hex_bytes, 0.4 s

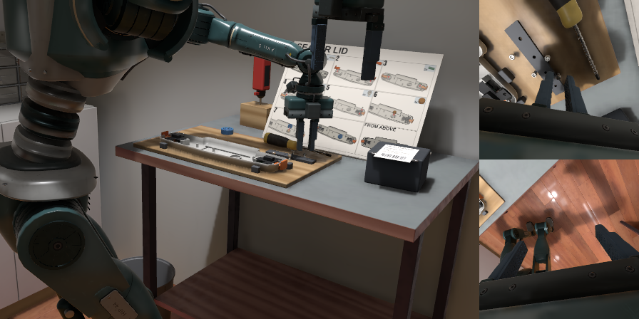R 167 96 828, 0 100 0, 51 0 -86, 110. L 178 337 1223, 0 100 0, 98 0 18, 19. Base. Camera 384, 1 30 95, 100 -4 0

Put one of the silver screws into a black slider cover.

80080080080080080000080380288E800800800D34800800800
